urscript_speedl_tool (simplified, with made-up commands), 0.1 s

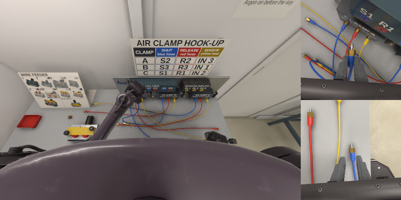R 384 712 77, 31 95 2, 5 0 -100, 22. L -95 587 336, -14 95 26, 89 1 46, 12. Base. Head 0 60. Camera 778, 0 87 50, 100 0 0

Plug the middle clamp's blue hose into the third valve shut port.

right: speedl(in_tool([-0.016, 0.006, 0.036, -0.03, 0.02, 0.09]), a=5)
right: rq_move(203)
left: speedl(in_tool([-0.065, 0.226, -0.017, -0.17, -0.01, 0.50]), a=5)
left: rq_move(255)
set_base([0.000, 0.000, 0.00])
set_head([0.00, 0.00])
